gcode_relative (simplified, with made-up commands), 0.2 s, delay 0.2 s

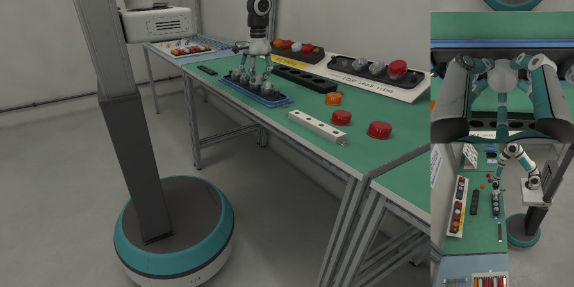R 429 -55 868, 0 0 -100, 77 63 0, 53, tips 0 -33 146, 32 -10 146, 21 29 146, -20 29 146, -32 -10 146. Base. Camera -92 -882 1167, 31 79 -53, 92 -40 -6

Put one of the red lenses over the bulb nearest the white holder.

G91 G1 X1.5 Y-6.8 Z17.8 A0.0 B0.0 C0.0 S74.1
M100 (thumb) 0.0 -3.6 0.0
M100 (index) 3.5 -1.1 0.0
M100 (middle) 2.5 3.5 0.0
M100 (ring) -2.3 2.7 0.1
M100 (little) -3.6 -1.2 0.0
